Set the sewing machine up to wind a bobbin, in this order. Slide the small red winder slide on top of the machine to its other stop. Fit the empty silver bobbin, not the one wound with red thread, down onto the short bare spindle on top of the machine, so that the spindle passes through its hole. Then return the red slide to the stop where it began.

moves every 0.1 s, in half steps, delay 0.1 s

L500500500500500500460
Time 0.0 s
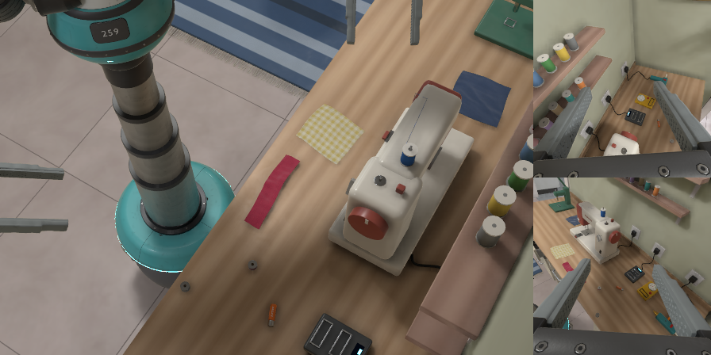C562 R423731371588544516522491403080e343745409 L539703418495547412400505508080e538736500

L502510499498498501460
L505524496497494503460
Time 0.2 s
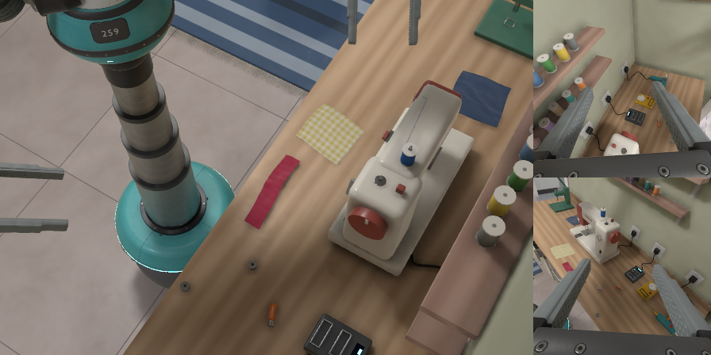C562 R423731371588544516522491403080e343745409 L539703418496546412400505507071e538736500

L512546490493486504500
L519566486489478505500
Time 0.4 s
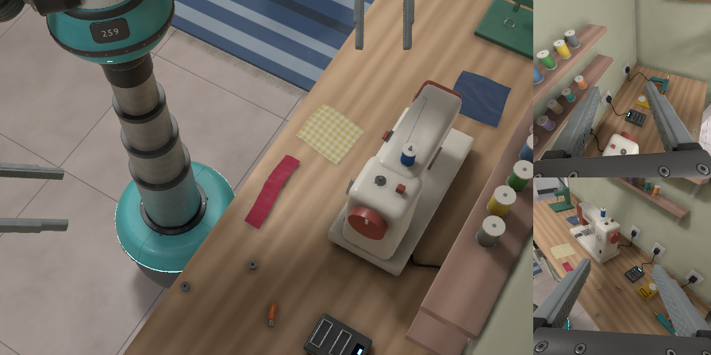C562 R423731371588544516522491403080e343745409 L540707418498545411400503504053e537739500

L523584485490470507500
L527594486492466507500
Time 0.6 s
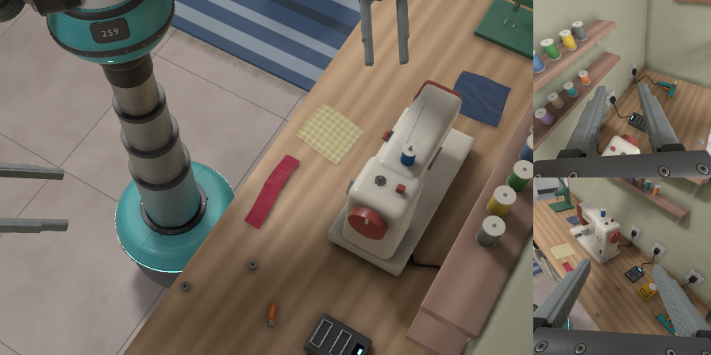C562 R423731371588544516522491403080e343745409 L543718416508540409400500491036e532753503

L527594486495464506500
L526594488500464506500
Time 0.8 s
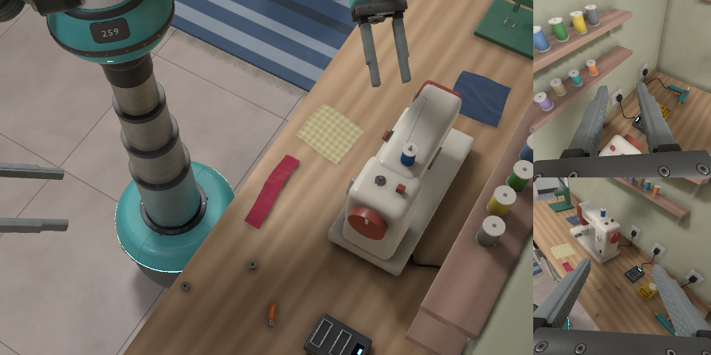C562 R423731371588544516522491403080e343745409 L547728414520538410403497477036e527762505

L524592489506464507500
L523588491511464509500
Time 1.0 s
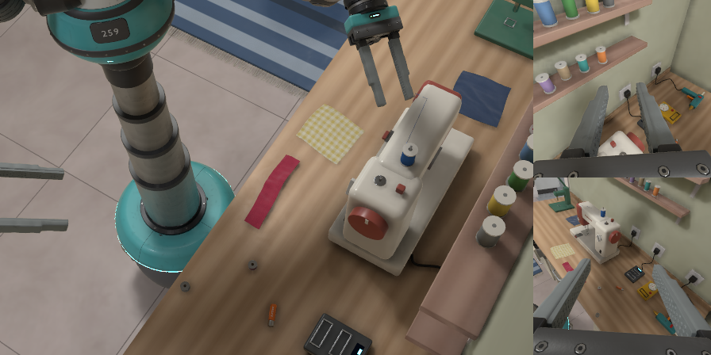C562 R423731371588544516522491403080e343745409 L549739413531541414407495464036e523767506

L523586493515466510500e494504508
L521584494519468509500
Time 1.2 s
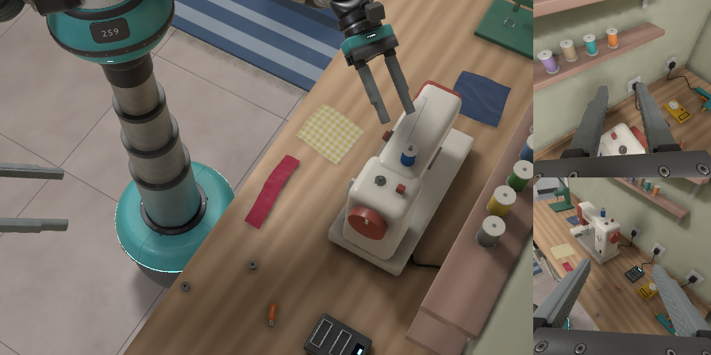C562 R423731371588544516522491403080e343745409 L551746412538545419411494455036e522768507

L519580494522470510500
L518576497523472514500
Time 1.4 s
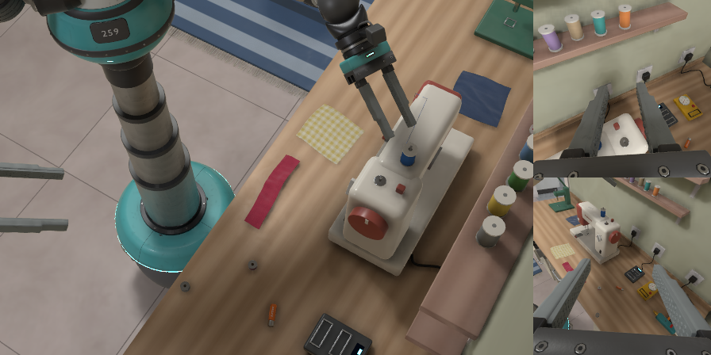C562 R423731371588544516522491403080e343745409 L554757411547554430419495442036e523767506

L516574497523474516500
L514574498524474518500
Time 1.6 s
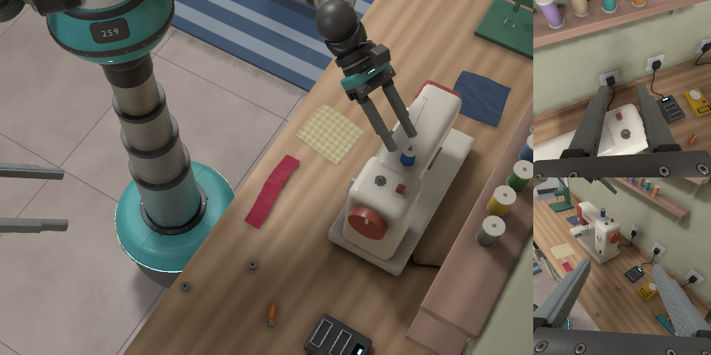C562 R423731371588544516522491403080e343745409 L555763411549561438424495435036e524766505

L512572499522476519500
L512570499522478519500
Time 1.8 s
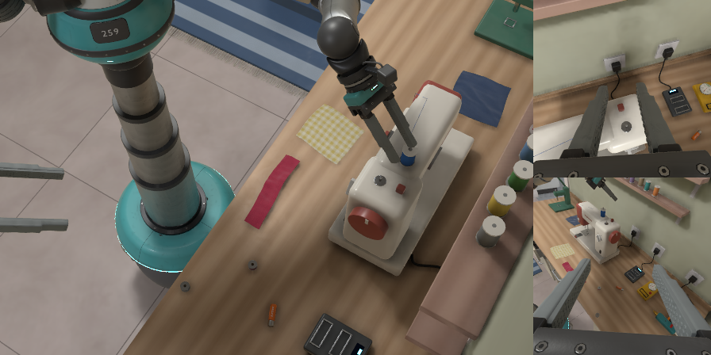C562 R423731371588544516522491403080e343745409 L557772410550569448431496428036e526764502

L510568499523480521500
L508564500521482521500
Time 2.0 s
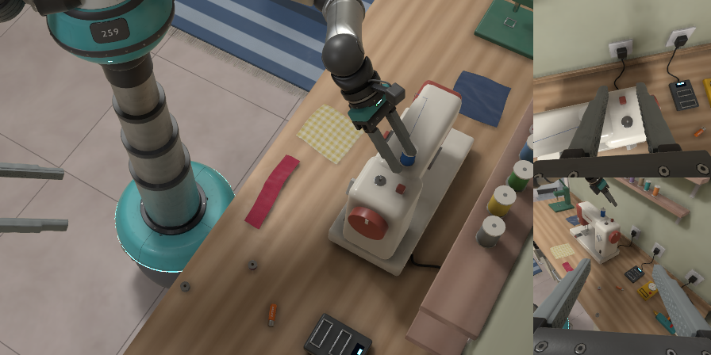C562 R423731371588544516522491403080e343745409 L558779410549577459438498422036e528762498

L504552499515486516500
L502536499512490511500
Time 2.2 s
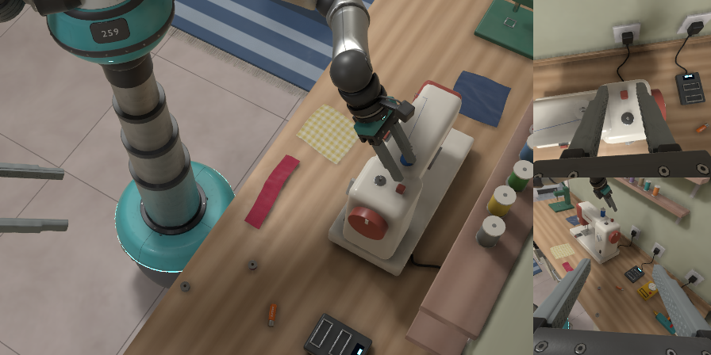C562 R423731371588544516522491403080e343745409 L559787410545584469444499417036e530761492

L502520499506494507500
hold
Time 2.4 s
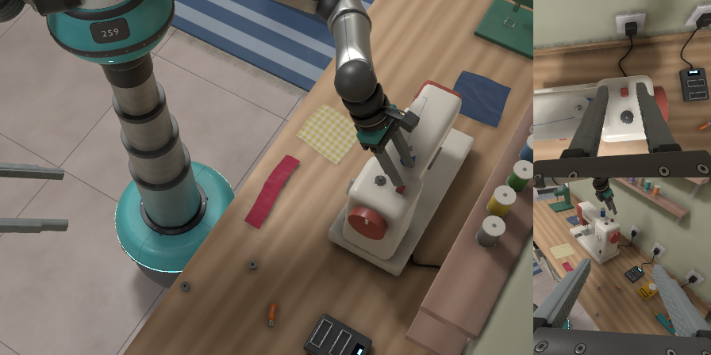C562 R423731371588544516522491403080e343745409 L559789410543586473446500416036e530761491

hold
L500502500500500500486
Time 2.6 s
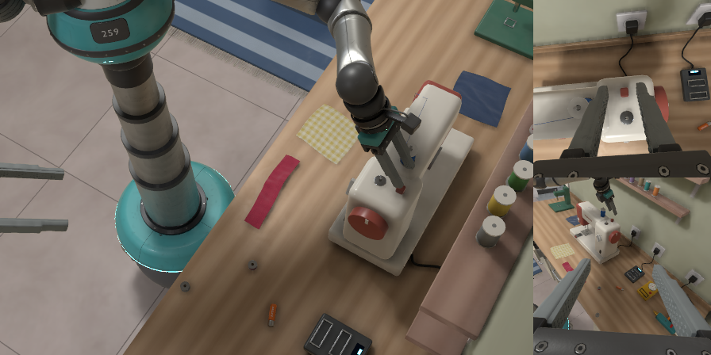C562 R423731371588544516522491403080e343745409 L560790410543586473447500415036e530761490

L501514498
L503526497
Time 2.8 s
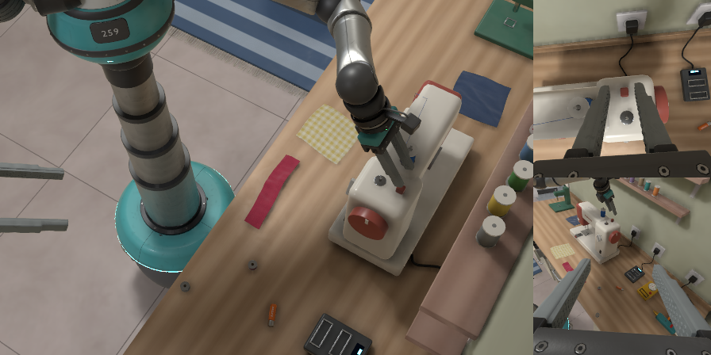C562 R423731371588544516522491403080e343745409 L560790410543586473447500415027e530761490

L503536497
L501544498
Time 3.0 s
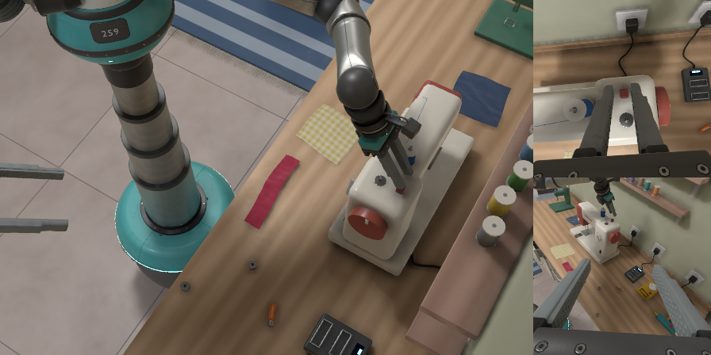C562 R423731371588544516522491403080e343745409 L560794410543586473447500415022e529762490

L501538498
L499524498
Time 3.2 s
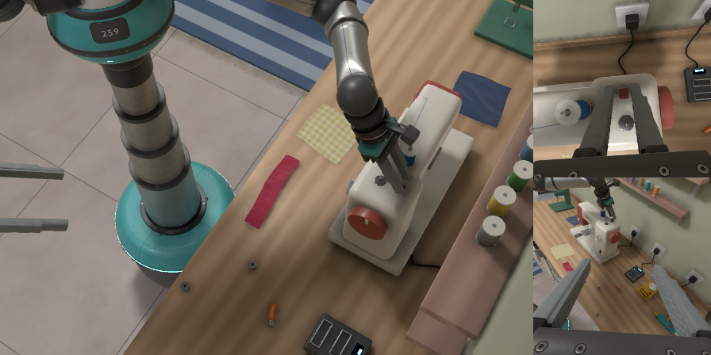C562 R423731371588544516522491403080e343745409 L560800409543586473447500415022e528764491

L500512500
hold
